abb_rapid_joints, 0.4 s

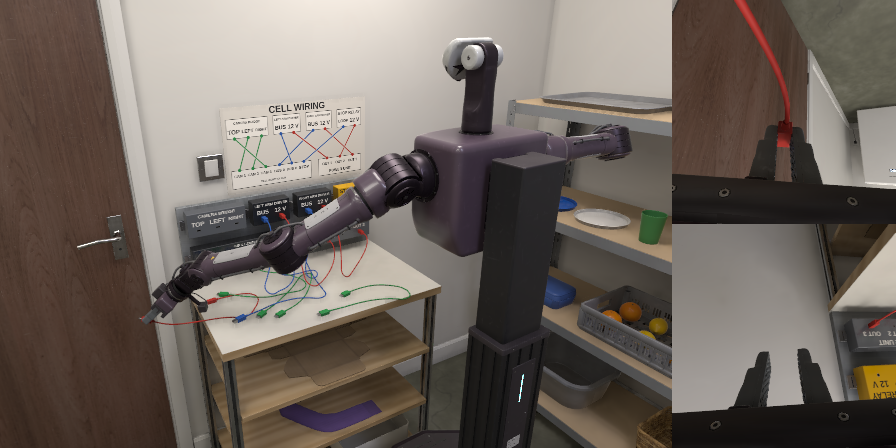R joints 78 102 -100 126 -19 -15 89, 486 -364 213, 75 15 -65, -19 98 0, 26. L joints 28 54 -29 41 -14 -30 86, 543 750 41, 40 62 -67, -84 54 0, 12. Torso joints 787. Base. Camera -778 851 792, 81 -45 -36, -49 -87 -2
T_ROB_R: MoveAbsJ [77.8,102.2,-100.3,126.0,-19.1,-14.8,88.5], vmax, fine, tool0;
T_ROB_R: g_MoveTo 25.6;
T_ROB_L: MoveAbsJ [28.1,53.9,-29.1,40.7,-14.2,-30.4,85.7], vmax, fine, tool0;
T_ROB_L: g_MoveTo 11.7;
Set_torso [786.8];
Set_base [0.0,0.0,0.0];

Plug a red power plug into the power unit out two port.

T_ROB_L: MoveAbsJ [28.7,54.0,-29.6,37.9,-12.8,-26.9,83.9], vmax, fine, tool0;
T_ROB_L: g_MoveTo 0.0;
